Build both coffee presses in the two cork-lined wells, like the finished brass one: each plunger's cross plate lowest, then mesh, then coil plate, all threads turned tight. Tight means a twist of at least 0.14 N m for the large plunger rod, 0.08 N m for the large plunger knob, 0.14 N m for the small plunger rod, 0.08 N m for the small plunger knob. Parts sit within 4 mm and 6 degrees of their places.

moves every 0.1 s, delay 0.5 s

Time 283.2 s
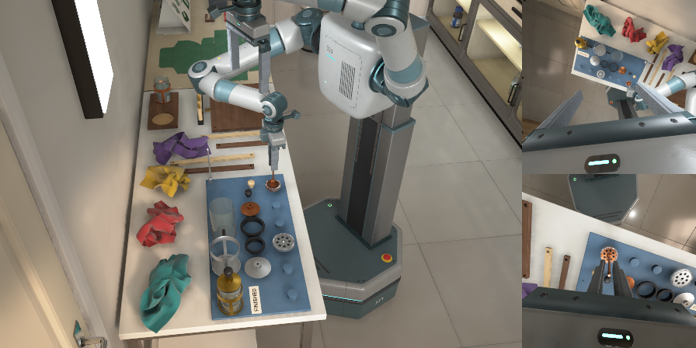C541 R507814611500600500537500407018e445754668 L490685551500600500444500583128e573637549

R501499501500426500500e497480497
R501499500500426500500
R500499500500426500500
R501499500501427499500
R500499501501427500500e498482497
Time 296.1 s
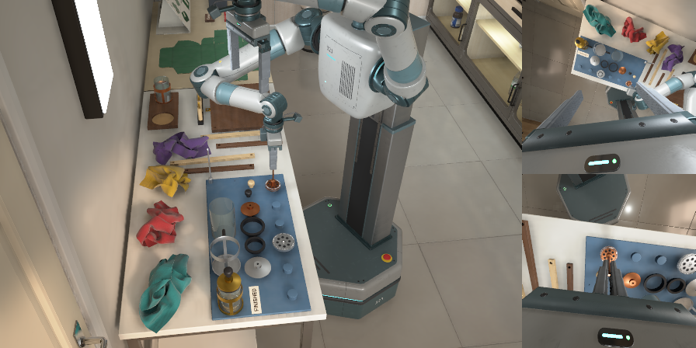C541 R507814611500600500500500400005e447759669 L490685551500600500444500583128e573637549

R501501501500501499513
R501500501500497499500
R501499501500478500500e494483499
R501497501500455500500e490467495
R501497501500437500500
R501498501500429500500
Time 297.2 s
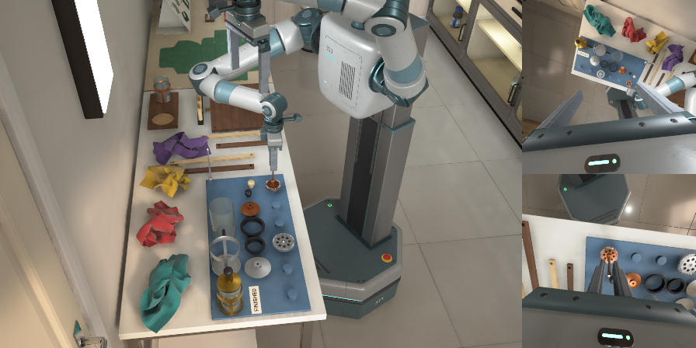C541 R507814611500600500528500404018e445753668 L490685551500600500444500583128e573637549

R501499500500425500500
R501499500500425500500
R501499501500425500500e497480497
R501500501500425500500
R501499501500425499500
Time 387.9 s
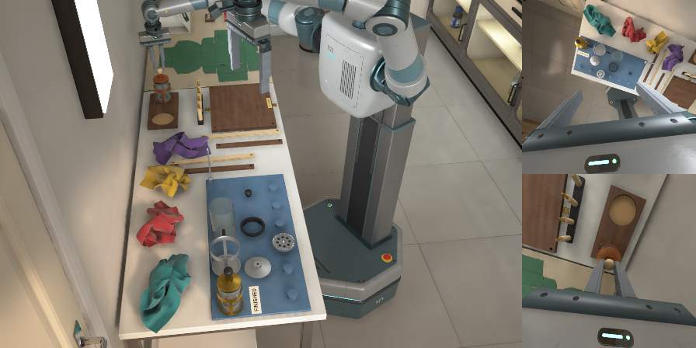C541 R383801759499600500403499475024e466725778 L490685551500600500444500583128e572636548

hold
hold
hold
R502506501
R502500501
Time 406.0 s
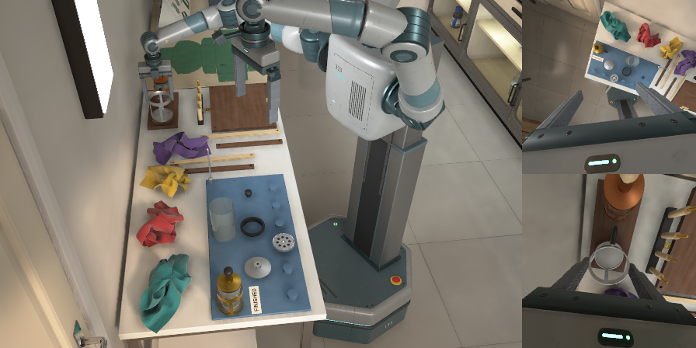C541 R388817721499600505599500514093e467728742 L495685519500600500443500582128e578636517

R501501504493500499500
R501502506493500499500
R501501505495500499500
R501500503
hold
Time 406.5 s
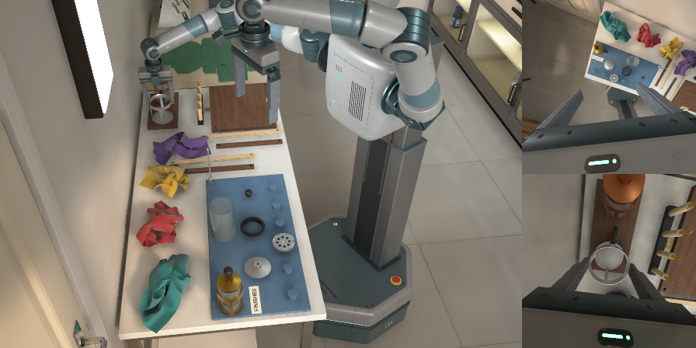C541 R388819720499600508599500513093e467729742 L495685518500600500443500582128e578636517

hold
hold
R501498499500500500513
hold
hold
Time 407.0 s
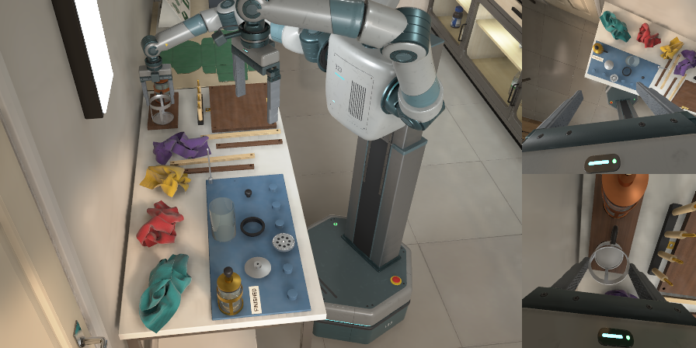C541 R388820722500600500599500513093e467729742 L495685518500600500443500582128e578636517

hold
R502492500
R502481499
R505466492500500501493
R510453481
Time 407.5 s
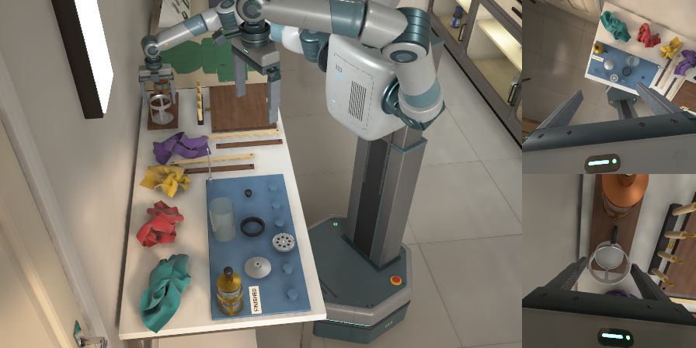C541 R387820722500600500599500513106e467729742 L495685518500600500443500582128e578636517

R517449467
R523452454
R527462444
R530471438
R532480434
R533486432
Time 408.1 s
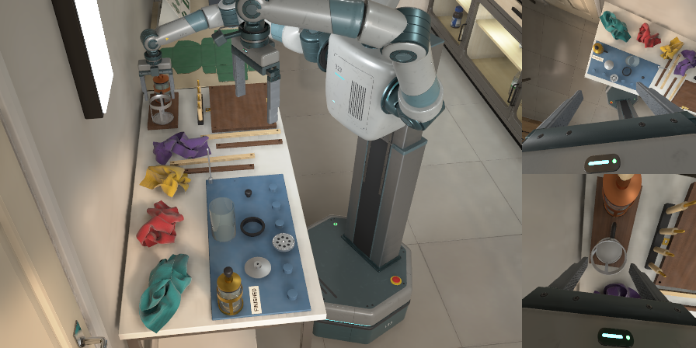C541 R390808717499600500599501513099e470726745 L495685518500600500443500582128e578636517

R534491432
R534494431
R534497430499500499500e479502477
R533498430
R533498430
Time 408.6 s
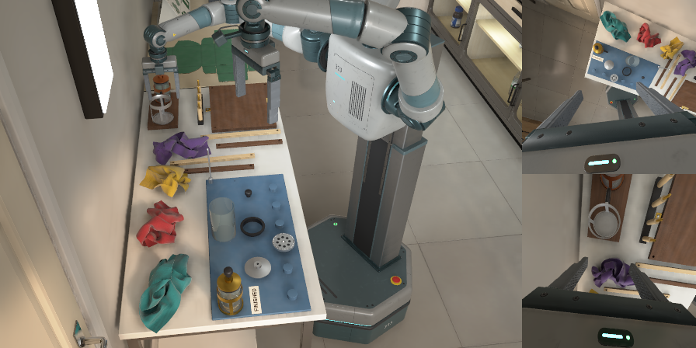C541 R400797693499600501599501513099e469725745 L495685518500600500443500582128e578636517

R533498431
R534499431
R534499431
R534499431
R534499430e472504448
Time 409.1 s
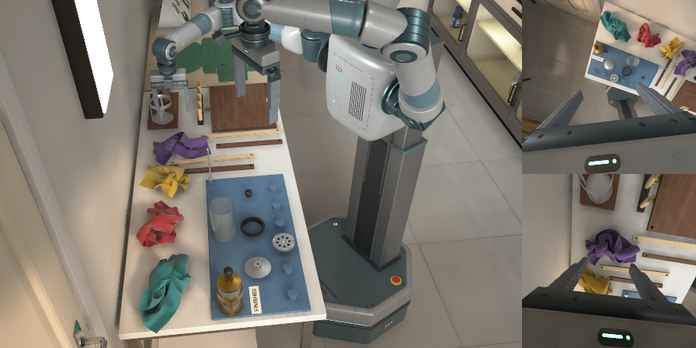C541 R413795666499600500599501513099e462726736 L495685518500600500443500582128e578637517

R534499430
R533498431
R533498431
R533499431
R534499431
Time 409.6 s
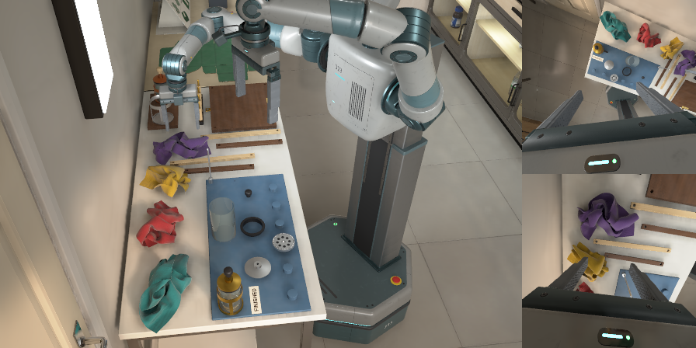C541 R426795639500600500599500513099e452728720 L495685518500600500443500582128e578636517

R534499430
R534500430e488503430
R533500431
R533501431
R533502431
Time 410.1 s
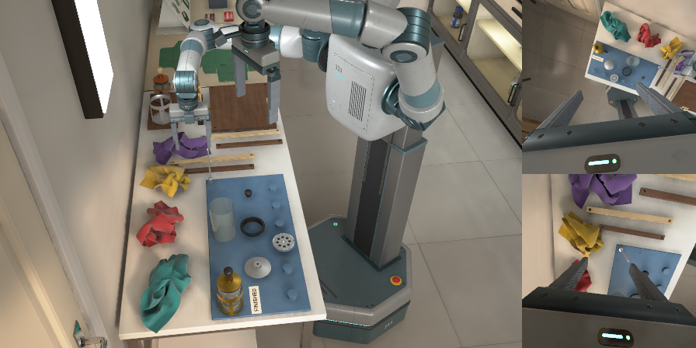C541 R438795612500600500599500513099e443730696 L495685518500600500443500582128e578636517

R533504431
R533505432
R532508437
R528510444
R522512456
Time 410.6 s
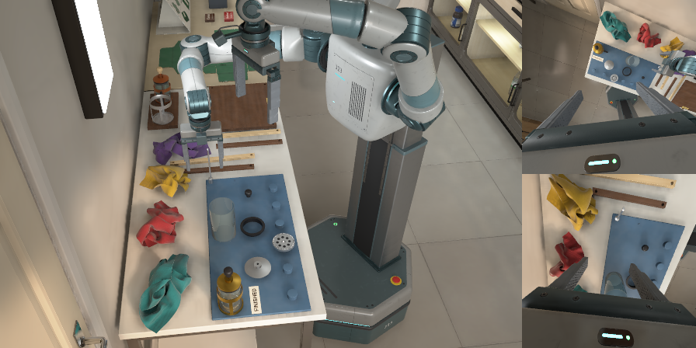C541 R451796584500600500599500513099e439732668 L495685518500600500443500582128e578636517

R515513470
R509511483
hold
hold
hold
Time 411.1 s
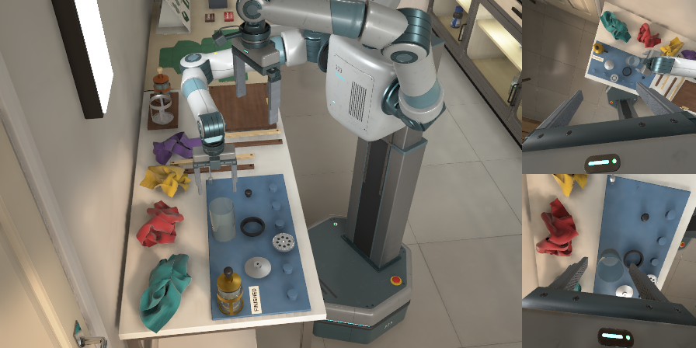C541 R462799562500600501599500513099e442734646 L495685518500600500443500582128e578636517

hold
hold
hold
hold
R500500502
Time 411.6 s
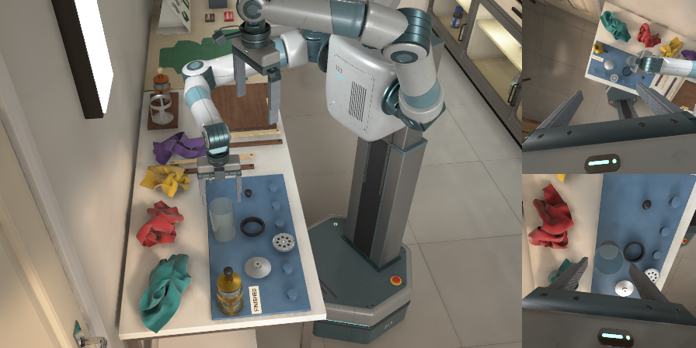C541 R464802555500600500599500513099e445737638 L495685518500600500443500582128e579636517

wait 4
R501507501
R501515501
R501522501
R501522501
R501519501
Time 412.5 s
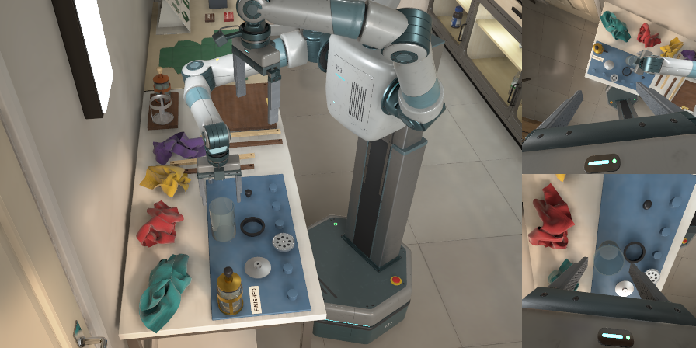C541 R464803556500600500599500513099e445737639 L495685518500600500443500582128e579636517

R501516501
hold
hold
R500501500
R500500500500500500479
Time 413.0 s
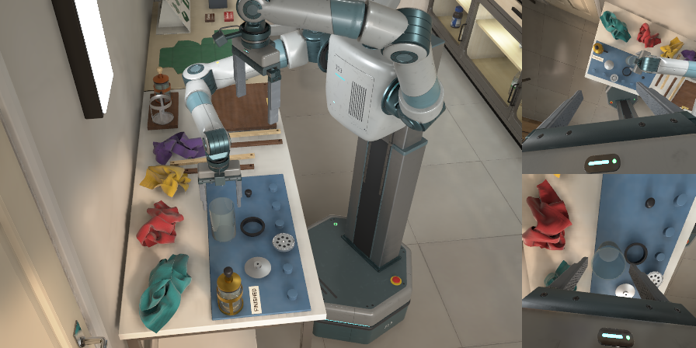C541 R464809556500600500599500513099e445740639 L495685518500600500443500582128e579636517

hold
hold
hold
R501497501
R501487501500500500495
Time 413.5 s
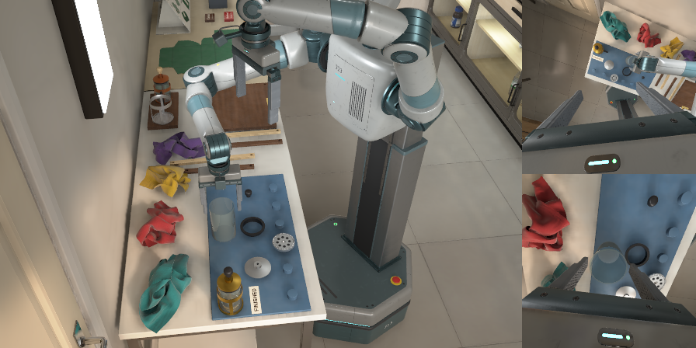C541 R464813556500600500599500513091e445742639 L495685518500600500443500582128e579636517

R501474502
R499455504
R498440507
R495431513
R492428519
R488432528
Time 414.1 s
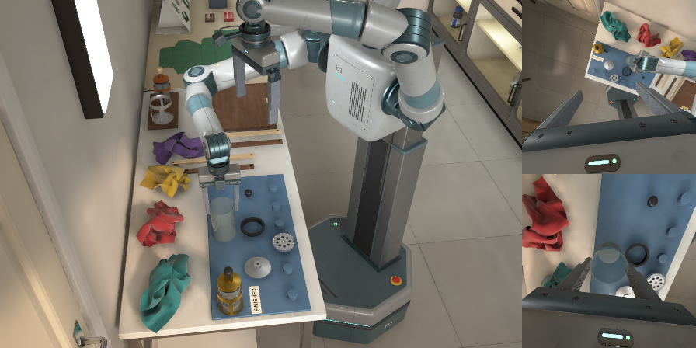C541 R464810556500600500599500513083e445741639 L495685518500600500443500582128e579636517

R485437536
R481444545
R478452552e492472550
R475462559e494468559
R473470563e497470563
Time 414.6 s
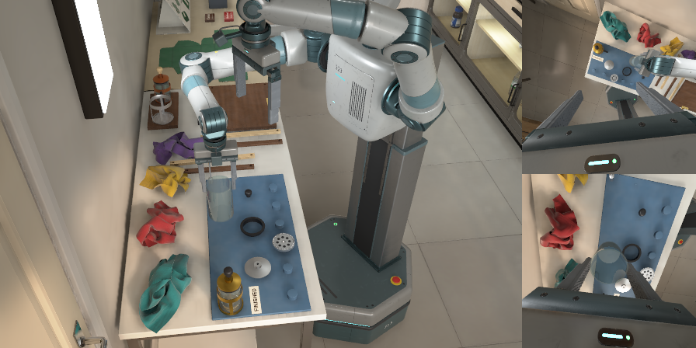C541 R462788560500600500599500513083e443730642 L495685518500600500443500582128e579636517

R471479566e499482567
R471486567e502493567
R470493567e505500566
R471498568
R470501568
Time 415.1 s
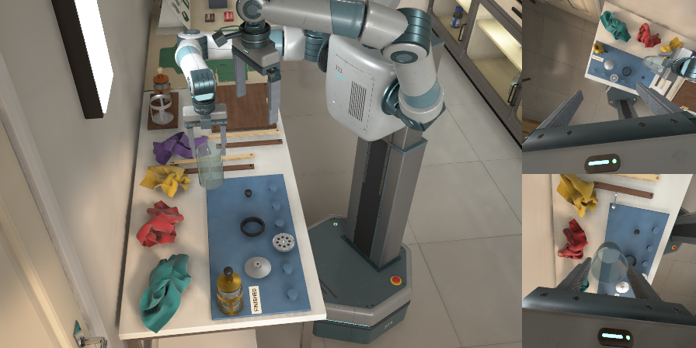C541 R454769578500600500599500513083e439718658 L495685518500600500443500582128e579636517

R471502568
R471504568
R471504567
R471505567
R471505567e523505553
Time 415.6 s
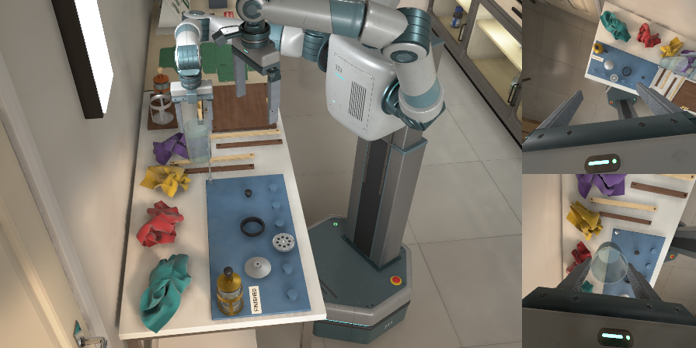C541 R442765605500600500599500513083e440713686 L495685518500600500443500582128e579636517

R470505568e524503549
R471504567
R471504567
R471504567
R471504568
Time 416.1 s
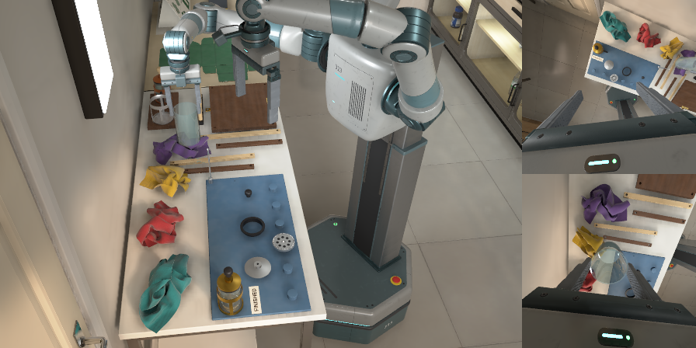C541 R429767631500600500599500513083e447717711 L495685518500600500443500582128e578636517

R471504568
R471505568
R471505567
R471505567
R471506567
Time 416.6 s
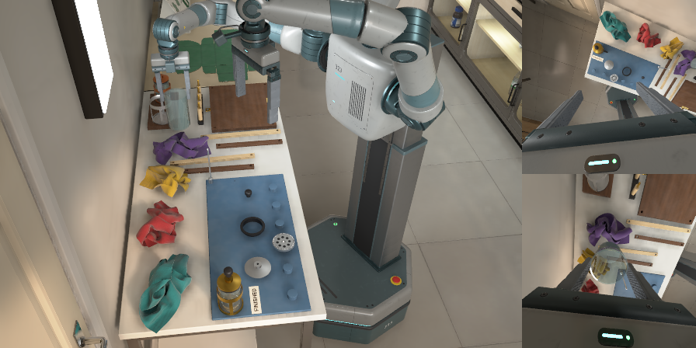C541 R416770661500600500599500513083e459719732 L495685518500600500443500582128e578636517

R471507567
R471508567
R471510566
R472513564
R475516557
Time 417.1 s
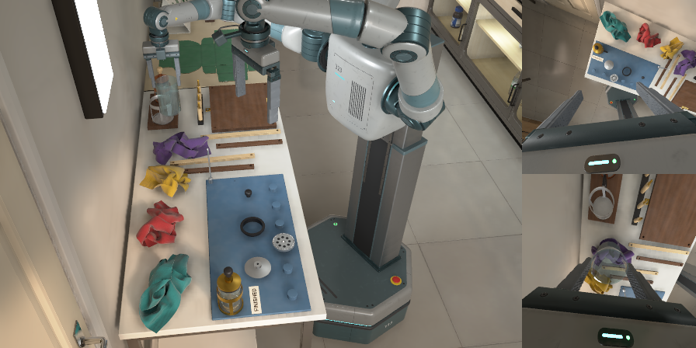C541 R403773687501600499599499513083e467720742 L495685518500600500443500582128e578636517

R480518547
R487517532
R493515520
R497509509
hold
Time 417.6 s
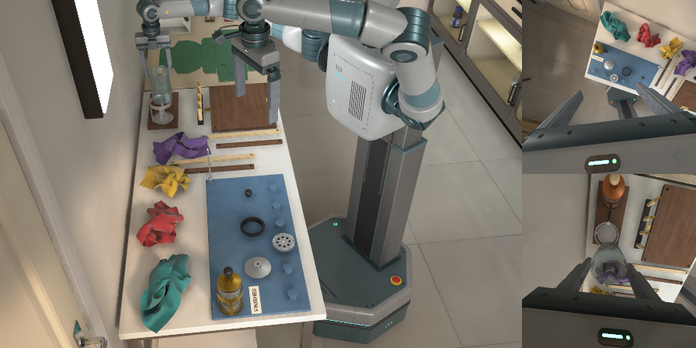C541 R392777711501600499599500513083e470721745 L495685518500600500443500582128e578636517

hold
hold
hold
hold
R502498499
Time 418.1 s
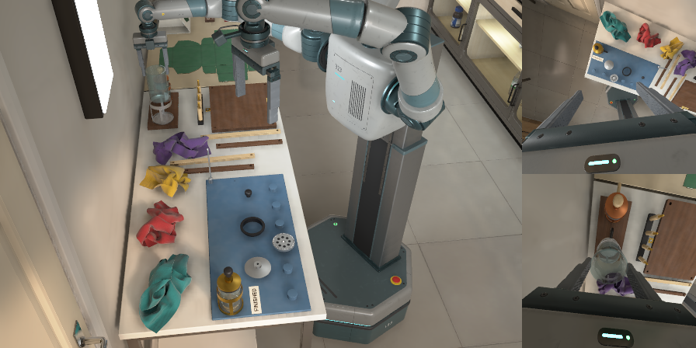C541 R388784722500600500599500513083e470722745 L495685518500600500443500582128e579636517

R503497498
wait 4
R501503500
R501507500
R502511500
R502511500
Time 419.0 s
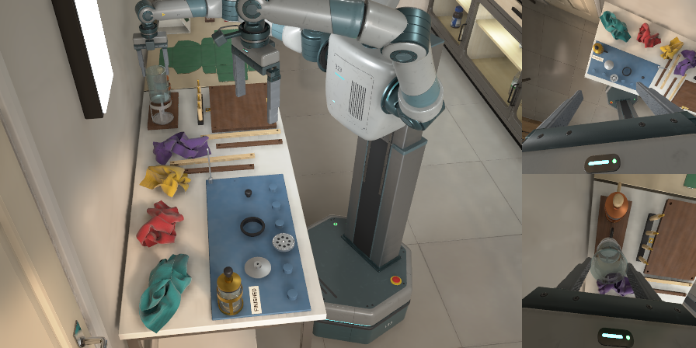C541 R388784722500600500599500513083e470722745 L495685518500600500443500582128e578636517

hold
hold
hold
hold
R502507500
R501517500
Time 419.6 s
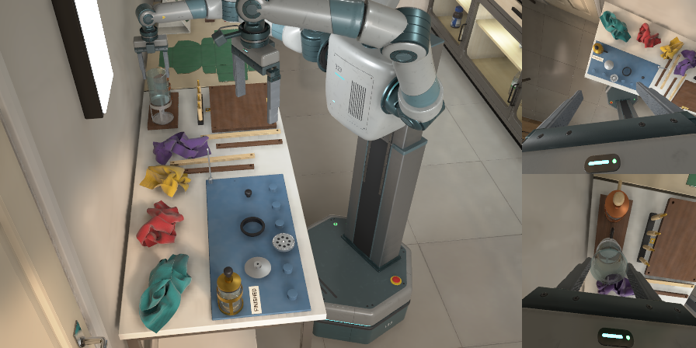C541 R388788722500600500599500513083e470723745 L495685518500600500443500582128e578636517

R501527500
R501532500
R502534500
R502534500
R502531500
R502527500
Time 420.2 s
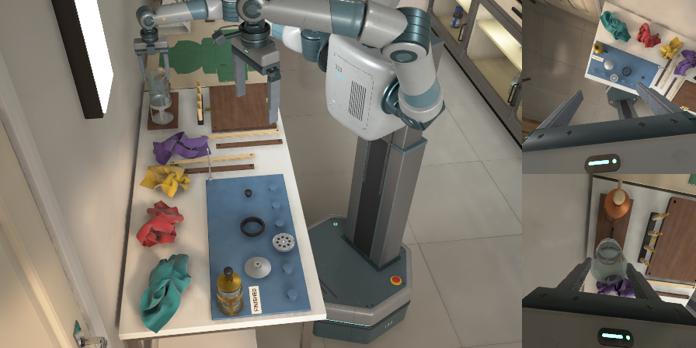C541 R388791722500600500599500513083e470723745 L495685518500600500443500582128e578636517

R501521500
R501516499500500500512
hold
R502503499
hold
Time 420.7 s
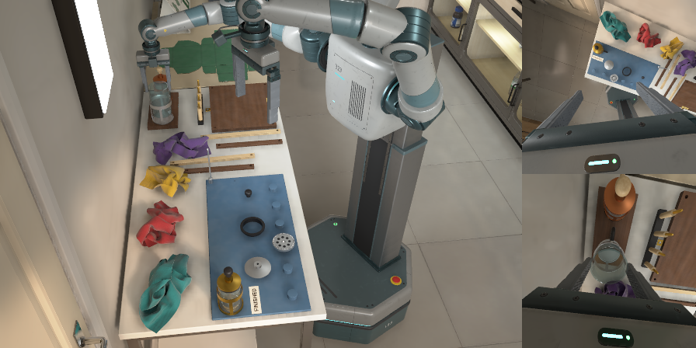C541 R388806722500600500599500513083e469726745 L495685518500600500443500582128e579636517

R502497500
R502487500
R502475499
R504465495500498501500
R508461488501495501460
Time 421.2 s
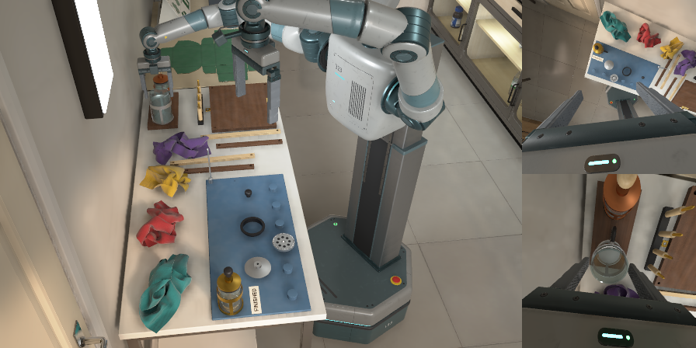C541 R387811722500600500599500513095e469728744 L495685518500600500443500582128e579636517

R517464473501489500460
R527469458500483500460
R534476445500478500466
R538482439500475500500
R539486436500474499500e496496498
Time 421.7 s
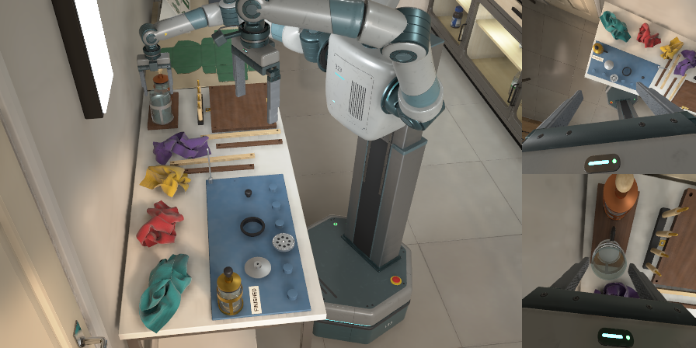C541 R388804721500600500599500513095e470726745 L495685518500600500443500582128e578636517

R540489436500474499500
R540491435499474499500
R541493435499473499500
R541494435499473499500
R541494435500473499500e480502480
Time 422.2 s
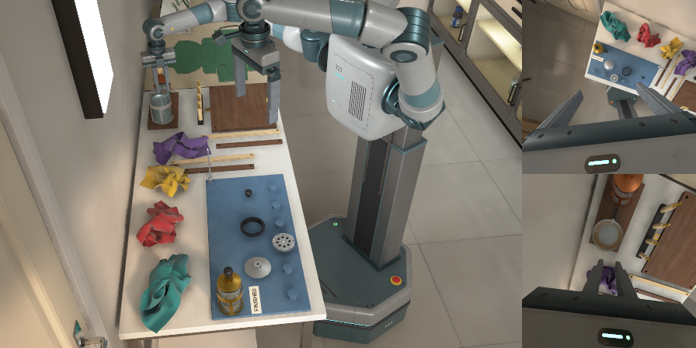C541 R398794704499600501593501538028e472724747 L495685518500600500443500582128e578636517

R540494435500474499500e478501477
R540494435500474499500
R540494435499474499500
R540495436499474500500
R540496436499474500500
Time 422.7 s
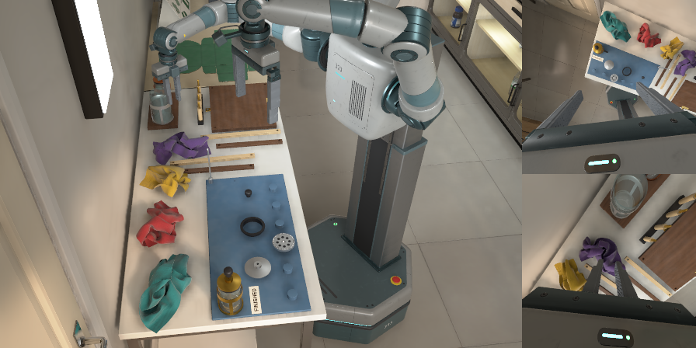C541 R412791681499600500576500565028e469724745 L495685518500600500443500582128e578636516

R540498436500474500500
R540500436500474499500e470502451
R539502437500474499500
R536505443500476499500
R531509451499480500500
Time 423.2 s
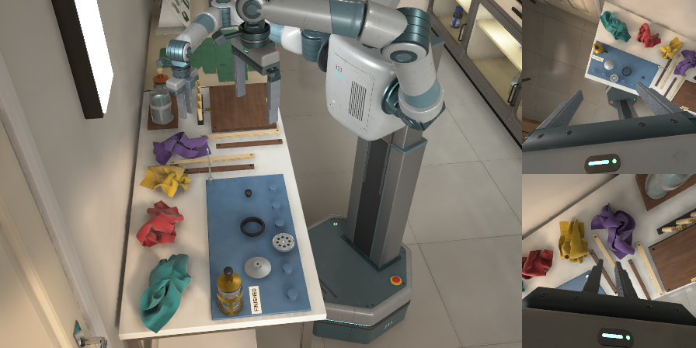C541 R429790653499600500545500589028e458725731 L495685518500600500443500582128e578636517

R523512465499486500500
R516513477499491500500
hold
R505505495
hold
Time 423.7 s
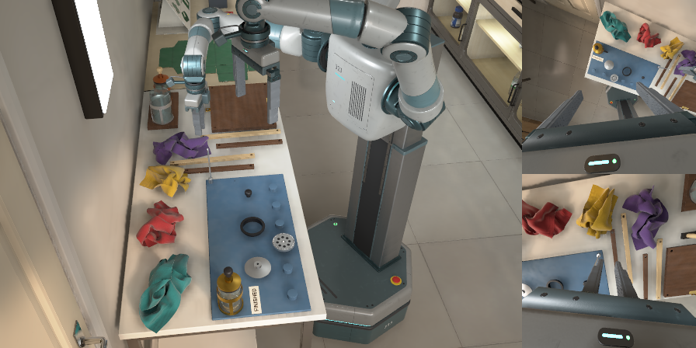C541 R442790631500600501514500599028e449726715 L495685518500600500443500582128e578636517

hold
R501499500
hold
hold
hold
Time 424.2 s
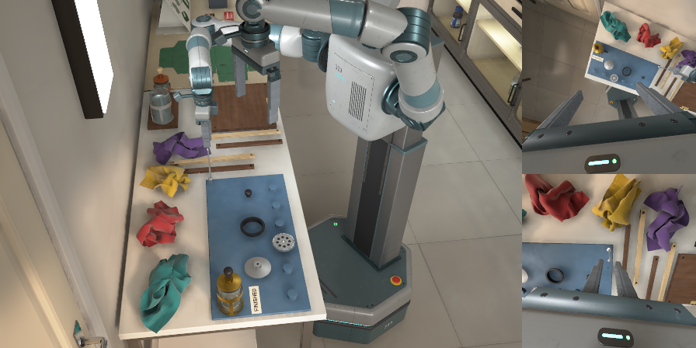C541 R448795621500600500501500600028e445728706 L495685518500600500443500582128e578636517

R501499500
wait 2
R500509501
R500519501
R500530501
R501534500
R501535500
R501531500
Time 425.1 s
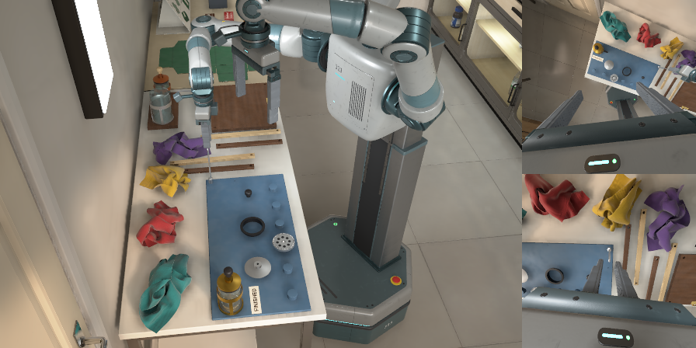C541 R448795621500600500501500600028e445729706 L495685518500600500443500582128e578636517

R501525500
R502519500
R502512500
R502506500500500500472
hold
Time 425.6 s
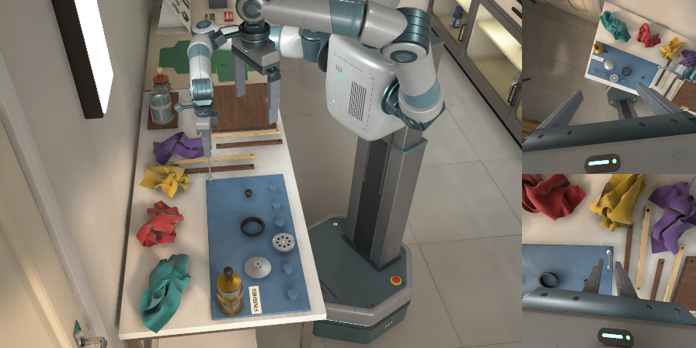C541 R448808621500600500501500600028e446735706 L495685518500600500443500582128e578636517

R501499499
hold
R501497499
R503489498500498500500
R506479493500495500500e496490491
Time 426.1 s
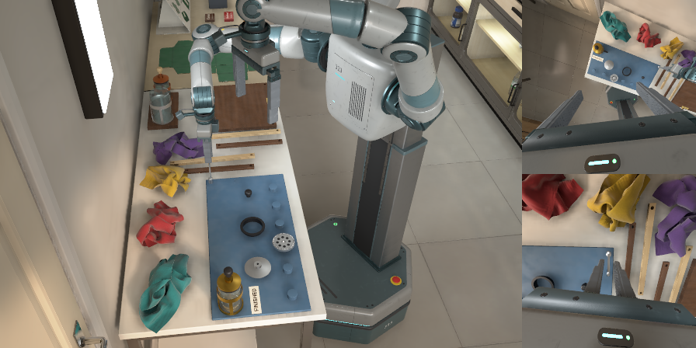C541 R448813621500600500501500600005e446737706 L495685518500600500443500582128e578636517

R517473481500487500500e491487477
R530472466500477500500
R540476454500469500500
R545479447500464500500
R548484444500462500500
R549487443500461500500
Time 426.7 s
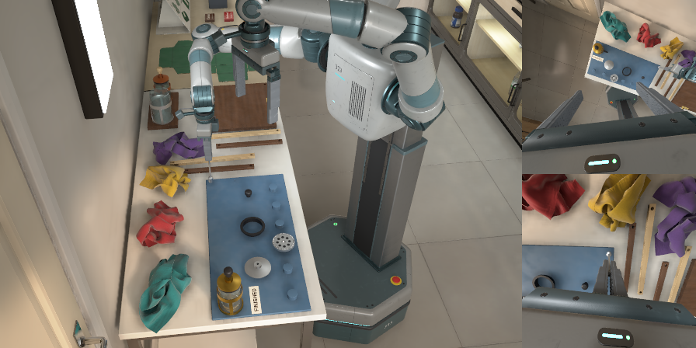C541 R448810620500600500498500600005e445735704 L495685518500600500443500582128e578636517

R550490443500461500500
R550491442500461500500
R550492442500461500500e503497422
R550493442500461500500e508496421
R550494442499461500500e513495422
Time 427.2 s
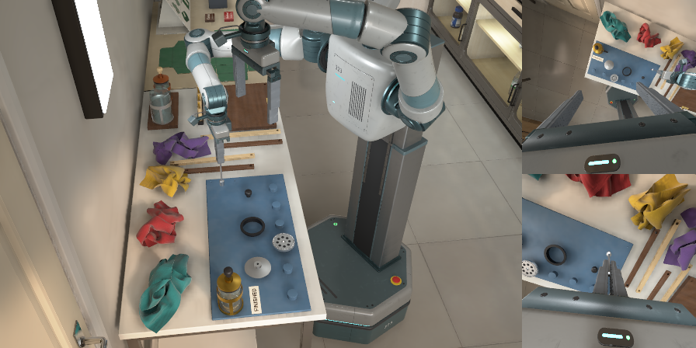C541 R462802604500600500461500592005e441733686 L495685518500600500443500582128e578637517

R550495442499461500500
R550496443499460500500
R550497443499460500500
R550499443499461500500
R548502444499462500500
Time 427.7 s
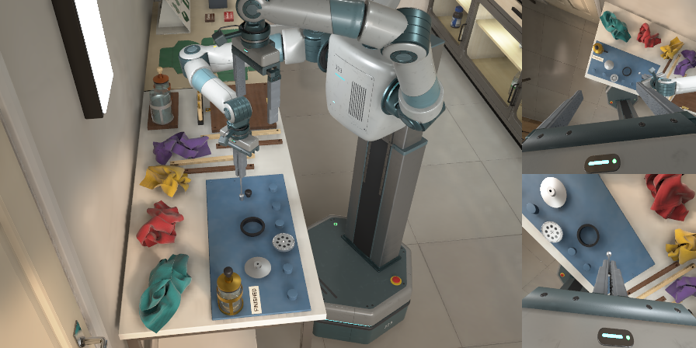C541 R483799579500600501416500555005e441732649 L495685518500600500443500582128e578636517

R544505450499466500500
R537508458499470500500
R527511471499479500500
R517512482499486500500
R509509491
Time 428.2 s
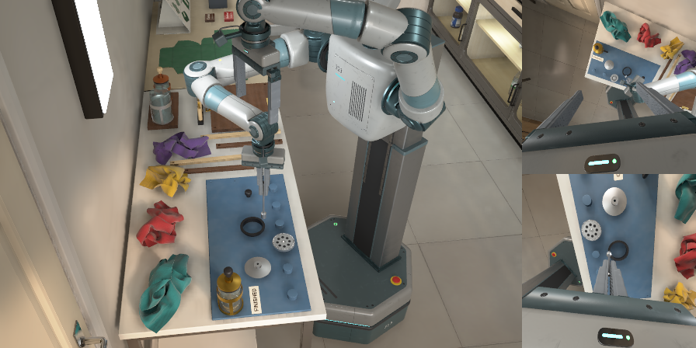C541 R502798556500600500400500504005e452731620 L495685518500600500443500582128e578636517

hold
R501501500
R500500501500500500500
R500499502
hold
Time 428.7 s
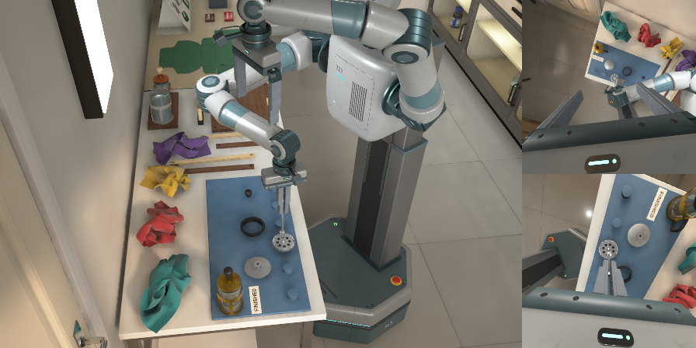C541 R514802542500600500405500470005e460733606 L495685518500600500443500582128e578636517

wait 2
R500499502
hold
R500499502
R500499502
hold
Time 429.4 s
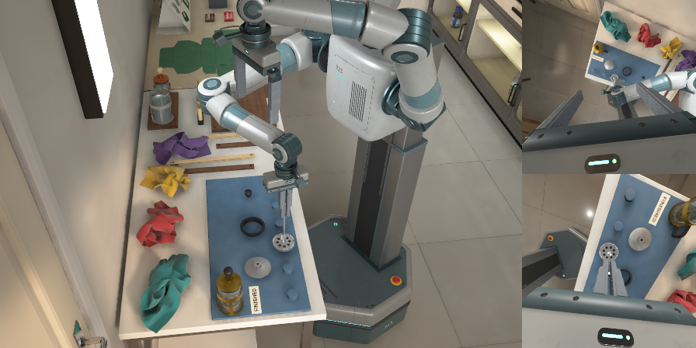C541 R515803541500600500405500469005e460734606 L495685518500600500443500582128e578636517

hold
R500503502
R500506502
R500509502
R501509501
R501507501
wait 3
R500501501
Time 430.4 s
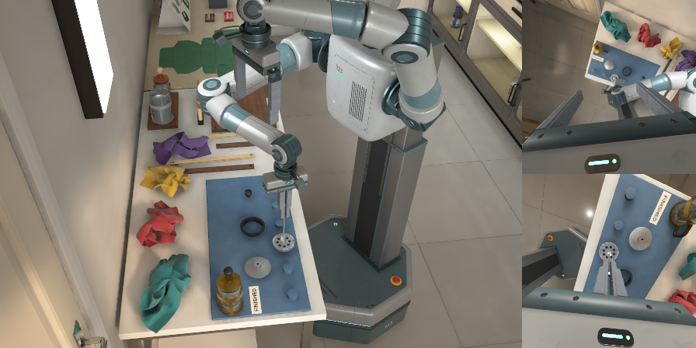C541 R515805542500600500405500469005e460735607 L495685518500600500443500582128e578636517

R500503501500504500500
R500503501500523500500
R500503501500545500500
R500503501500563500500
R500503501500571500500
R500503501500574500500
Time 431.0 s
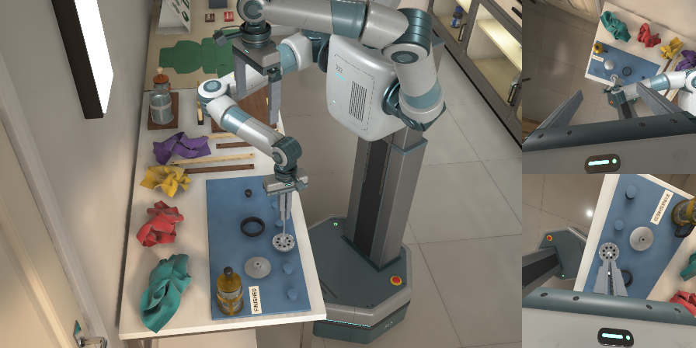C541 R515806542500600500405500469005e460736607 L495685518500600500443500582128e578636517

R500503502500575500500
R500503502500576500500
R500503502500576500500e502518503
R500503501500576500500
R500503501500576500500
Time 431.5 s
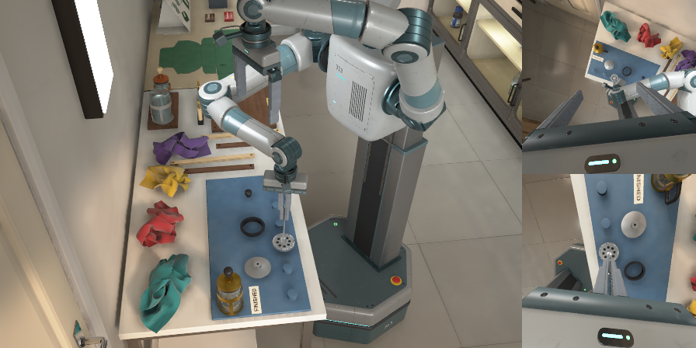C541 R515806542500600500403500524005e461738607 L495685518500600500443500582128e578636517

R500503502500576500500
R500503502500576500500e505521502
R500503502500575500500
R500503502500575500500
R500503502500576500500
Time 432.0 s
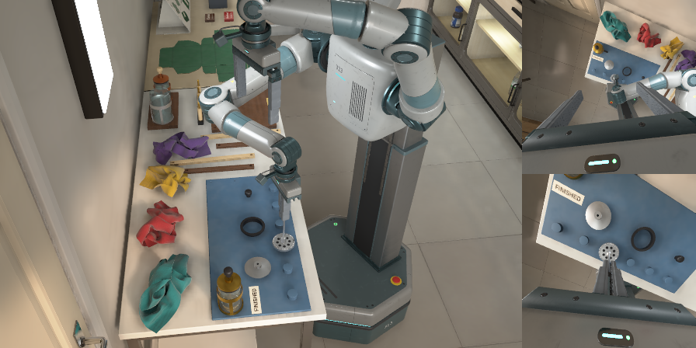C541 R515807542500600500479500598005e462744607 L495685518500600500443500582128e578636517

R500503502500576500500
R500503502500576500500
R500503502500576500500e509525502
R500503502500576500500
R501503502500576500500
